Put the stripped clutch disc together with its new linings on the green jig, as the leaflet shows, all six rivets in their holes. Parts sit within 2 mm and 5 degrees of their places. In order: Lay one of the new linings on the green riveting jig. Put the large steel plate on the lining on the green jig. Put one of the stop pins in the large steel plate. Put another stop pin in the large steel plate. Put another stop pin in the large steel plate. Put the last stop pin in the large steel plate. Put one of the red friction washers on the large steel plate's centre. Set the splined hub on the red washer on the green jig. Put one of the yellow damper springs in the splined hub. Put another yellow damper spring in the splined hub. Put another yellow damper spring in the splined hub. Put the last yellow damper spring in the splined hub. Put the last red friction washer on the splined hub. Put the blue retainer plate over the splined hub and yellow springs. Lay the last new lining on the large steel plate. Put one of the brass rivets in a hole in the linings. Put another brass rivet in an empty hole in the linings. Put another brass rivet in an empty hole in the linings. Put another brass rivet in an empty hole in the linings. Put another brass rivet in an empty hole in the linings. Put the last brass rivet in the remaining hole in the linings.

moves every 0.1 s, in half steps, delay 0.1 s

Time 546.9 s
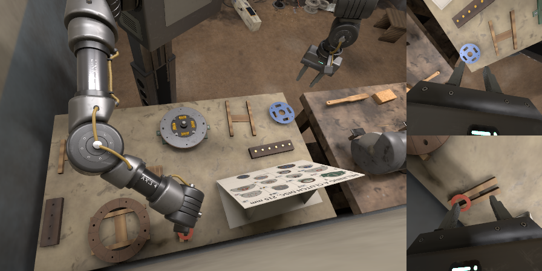C563 R503705269500600501520499598068e455604291 L610644383500600500414500551042e616554440

R502502488500554500500e509506502
R502504491502554501500e509506505
R502502491500554500500e506508502
R502504491500554500500
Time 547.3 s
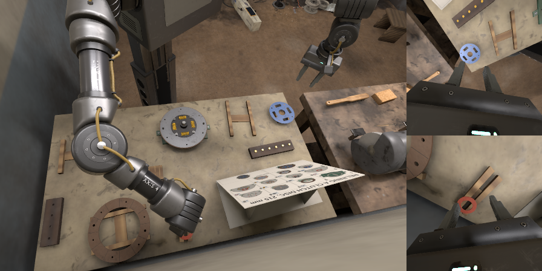C563 R503705267500600501556499583068e457605291 L610644383500600500414500551042e616554440

R502502488500552500500
R503502490500554500500
R502502491500554500500
R503504487499554502500
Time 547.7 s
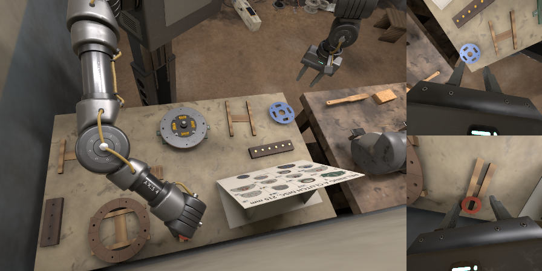C563 R504706265500600501583499556068e458608292 L610644383500600500414500551042e616554440

R501504483499550502500
R502504481500532500500
R504504480500514500500
R505504481
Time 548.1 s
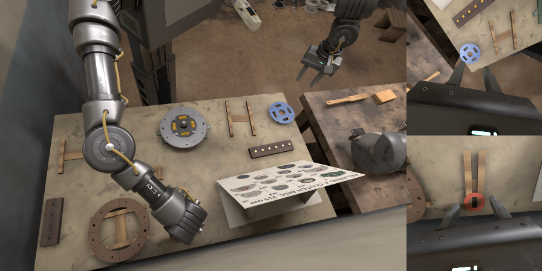C563 R504707261500600501595499530068e460610293 L610644383500600500414500551042e616554440

R504504485
R502502491
R502500494
R500500497
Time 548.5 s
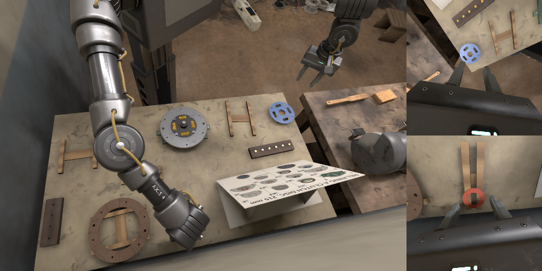C563 R505707259500600501595500530068e465611295 L610644383500600500414500551042e616554440

hold
hold
R500500500
R500502500
R498514499
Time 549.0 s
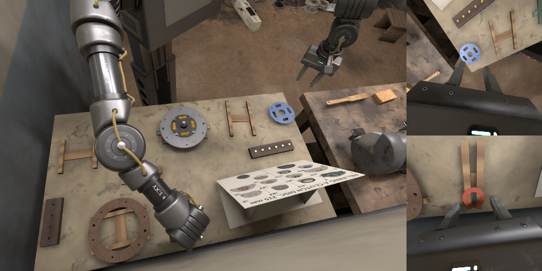C563 R505707258500600501595500530068e465611295 L610644383500600500414500551042e616554440

R497526497
R498530499
R501526498
R500520500
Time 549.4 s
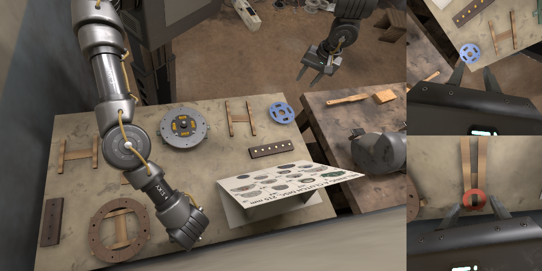C563 R505712258500600501595500530068e468613296 L610644383500600500414500551042e616554440

R500514500
R502508501
R500502500
hold
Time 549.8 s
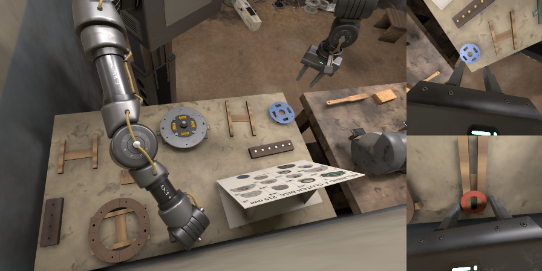C563 R505715258500600501595500530068e471616298 L610644383500600500414500551042e616554440

hold
hold
R500500500500500500460
R500500500500500500460
R500500500500500500460
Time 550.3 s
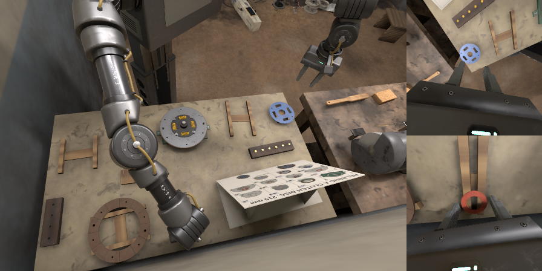C563 R505715258500600501595500530068e470616298 L610644383500600500414500551042e616554440

hold
hold
R499500502500500500460
R499500502500500500490
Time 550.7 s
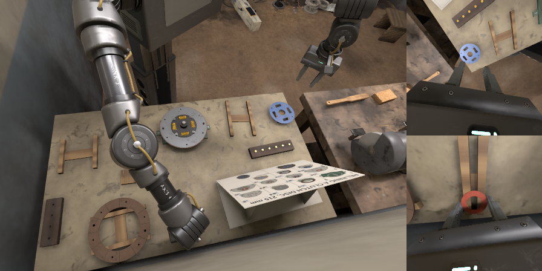C563 R505715258500600501595500530057e471616298 L610644383500600500414500551042e616554440

R500498500500500500490
R500498500500500500490
hold
R500500500
hold
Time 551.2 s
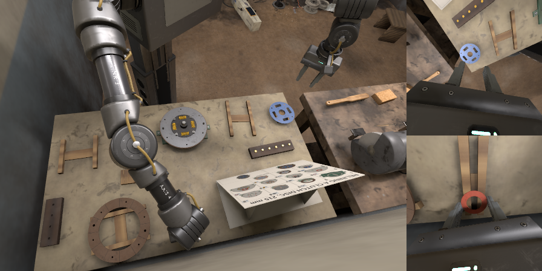C563 R505715258500600501595500530056e470615298 L610644383500600500414500551042e616554440

hold
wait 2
R500488500
R500474500
R500452500
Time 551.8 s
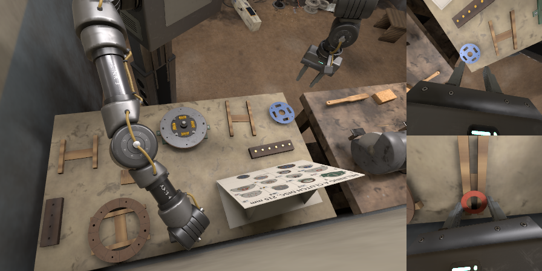C563 R505714258500600501595500530056e470615298 L610644383500600500414500551042e616554440

R499438507500494500500
R498428527500480500500e440450472
R495428553501464498500e433452471
R493446575503452500500e436462481
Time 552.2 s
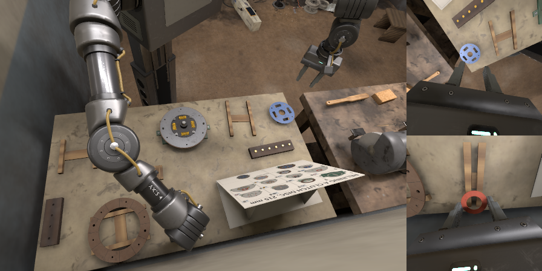C563 R505703259500600500593500536056e461608293 L610644383500600500414500551042e616554440

R494466583503448500500
R494484589502446501500
R496492587500446500500
R494498589502444501500
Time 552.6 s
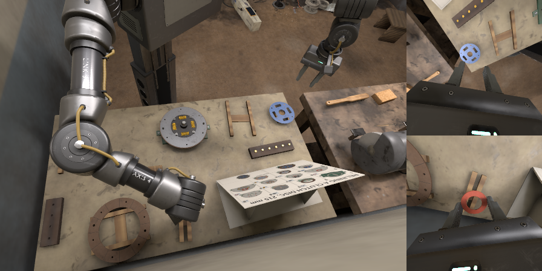C563 R504694275500600500576500565056e450602290 L610644383500600500414500551042e616554440

R494500589502444501500e491492498
R494500589503446500500e500486497
R494500589501446498500e504490498
R494500589501446498500
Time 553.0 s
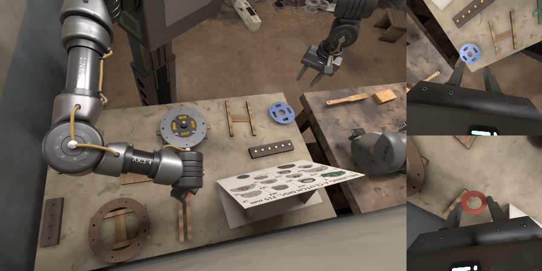C563 R502694293500600500545500589056e447601289 L610644383500600500414500551042e616554440

R494500589500444500500
R494500589502446501500e524502502
R496500587502446501500e540492502
R496500587500446500500e544494503
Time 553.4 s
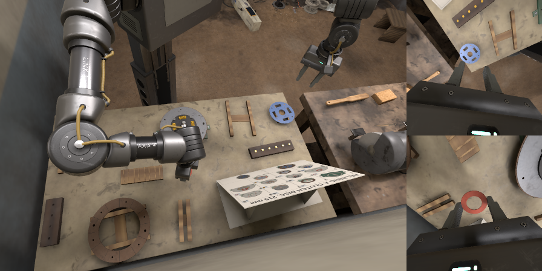C563 R501694311500600500508500600056e450601290 L610644383500600500414500551042e616554440

R496498590500446500500e547502505
R496498590500446500500e556500507
R496498587500446500500e568496512
R494500586500444500500e571504517
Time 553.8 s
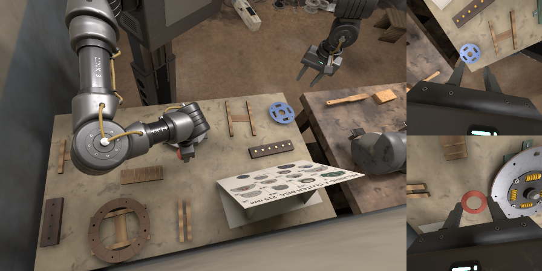C563 R500694329500600500470500595056e460601291 L610644383500600500414500551042e616554440

R494500589502446501500e579508524
R494500589502446501500e593502532
R494500589500446500500e599506540
R494502589500454500500e599516550
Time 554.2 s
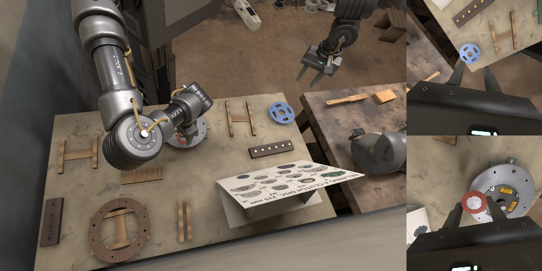C563 R499694347500600500436500577056e477601296 L610644383500600500414500551042e616554440

R494506589502464501500e604512562
R495514569502478501500e582512557
R497518547500490500500
R498514524
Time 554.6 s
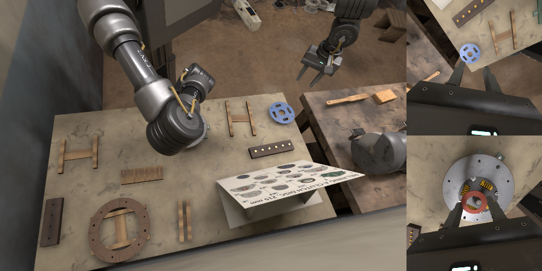C563 R498695364500600500418500557056e496604307 L610644383500600500414500551042e616554440

hold
hold
hold
R500500500
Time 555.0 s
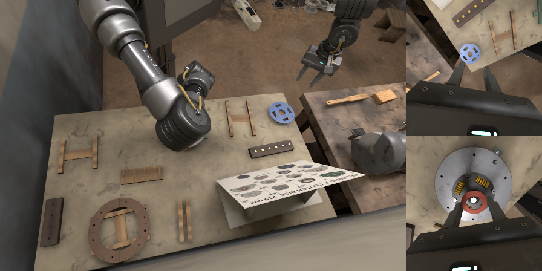C563 R498697367500600500418500557056e499606309 L610644383500600500414500551042e616554440

R500508500
R500524497
R500536497
R500536497
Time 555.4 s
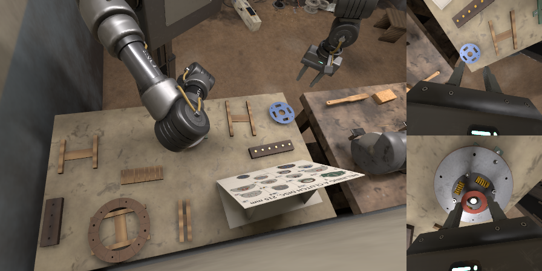C563 R498699366500600500418500557056e498608309 L610644383500600500414500551042e616554440

R500528497
R500518500
R499512502
R499510502
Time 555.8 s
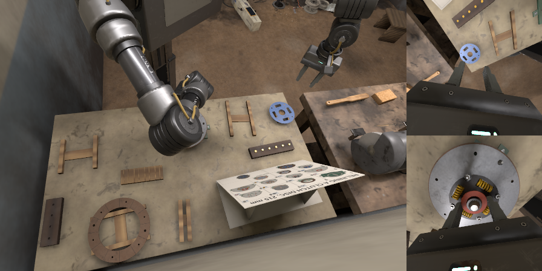C563 R498705366500600501418500557056e494613309 L610644383500600500414500551042e616554440

R500508500
hold
hold
hold
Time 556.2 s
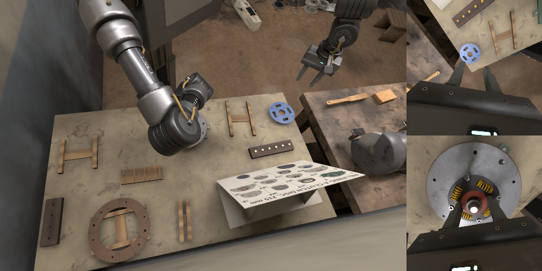C563 R498707366500600500418500557056e494614309 L610644383500600500414500551042e616554440

hold
hold
hold
R500500500500500500510
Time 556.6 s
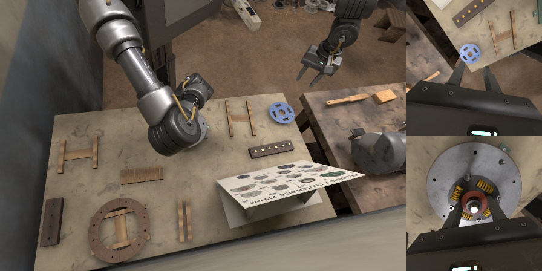C563 R498707366500600500418500557056e494614309 L610644383500600500414500551042e616554440

R500500500500500500508
hold
hold
R499498502
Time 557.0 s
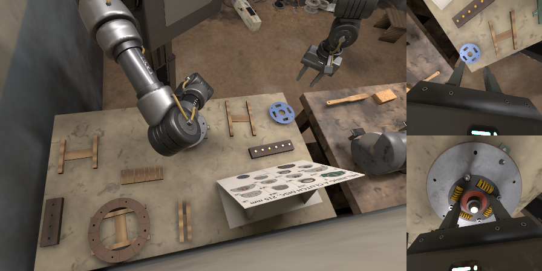C563 R498707366500600500418500557064e494614309 L610644383500600500414500551042e616554440

R499484502
R498462499
R500444500
R500438500
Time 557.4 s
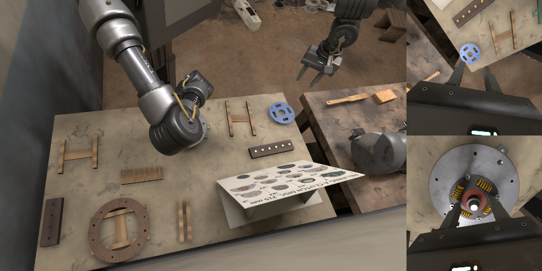C563 R498703366500600500418500557064e495612309 L610644383500600500414500551042e616554440

R502454501
R500478500
hold
hold
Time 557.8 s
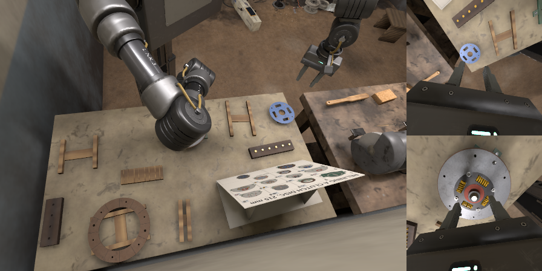C563 R498694366500600500418500557064e499604309 L610644383500600500414500551042e616554440

hold
hold
B500500495
B499500485
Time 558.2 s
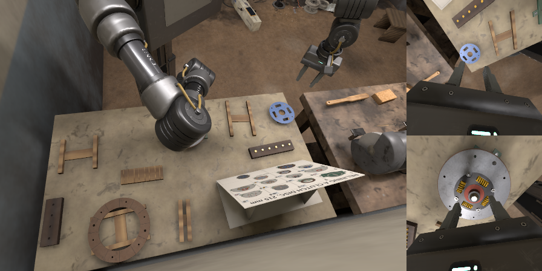C563 R498694366500600500418500557064e499604309 L610644383500600500414500551042e616554440

B497500470
L495500496 B496500456
R494500498 L494498495 B495500444
B494500435
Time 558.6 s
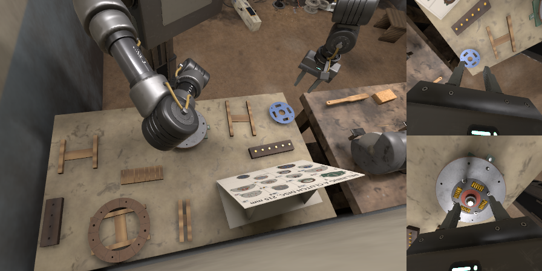C563 R492694365500600500422500563064e488604308 L605645374500600500418500557042e615554430

L497498498 B493500428
B493500423
R499500502 B493500422
B493500424
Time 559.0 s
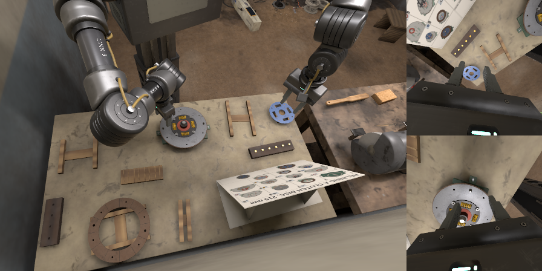C563 R474694365500600500436500577064e460604310 L586644351500600500431500572042e608554404

L500500500 B494500427
B494500435
B495500445
L504500503 B496500456
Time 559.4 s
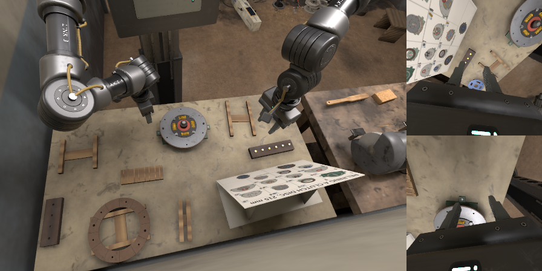C563 R456694369500600500454500589064e431604318 L563644332500600500448500585042e596554379

B497500469
R504500501 B498500484
L506500503
hold
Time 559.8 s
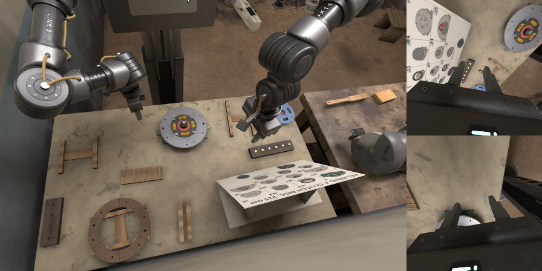C563 R449694373501600500463500593064e418604324 L551644325501600500456500590042e588554369

hold
hold
hold
R498500496500500500492 L500500502500500500515
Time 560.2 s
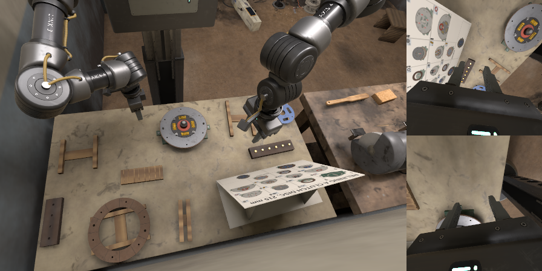C563 R449694373500600500463500593064e418604324 L552644325500600500456500590042e589554369

R497500476 L514510516500498500500
R495502451500502500485 L531524531500494500530
R490502421 L549538549500482500500
R488502402500504500500 L560546561500470500504
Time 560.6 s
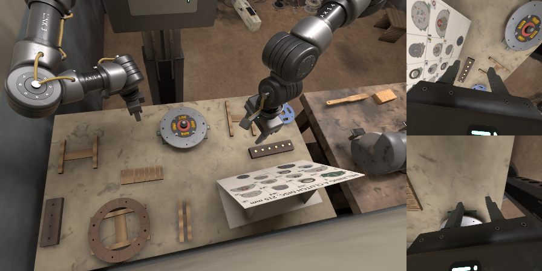C563 R448695368500600500463500593049e413603324 L555646328500600500454500589071e592555371

R486504386500504500500 L569552572500460500500
R487504378500506500500e431470503 L574556578500454500500
R485504376500506500500e449470503 L576558579500450500500
R485504376498506500500e464474502 L576558579500450500500
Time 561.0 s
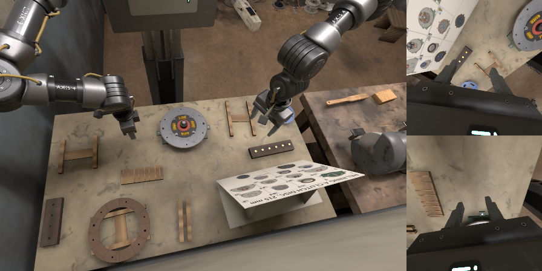C563 R446696346500600501466499594049e397597324 L568657342500600500433501574075e607562382

R485504376498506500500 L574558578500450500500
R485504374498506498500 L576558579500450500500
R485504376500506500500 L576558579500450500500
R485504374500506500500 L576558579500450500500e547536587
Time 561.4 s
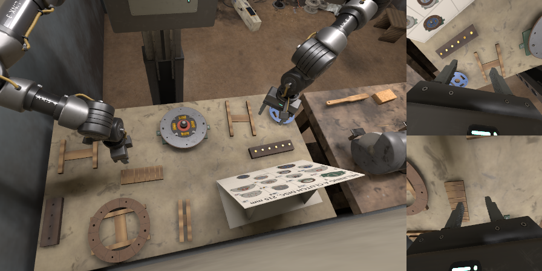C563 R443696320500600501469499595049e392594324 L583669358500600499411501546075e620571397

R487510374498506500500e535500494 L574558578500450500500e541536591
R487516380498506500500e545508495 L576558579500450500500e538548597
R487526392498506500500e557520496 L576558579500450500500
R489536410 L576562579500450500500
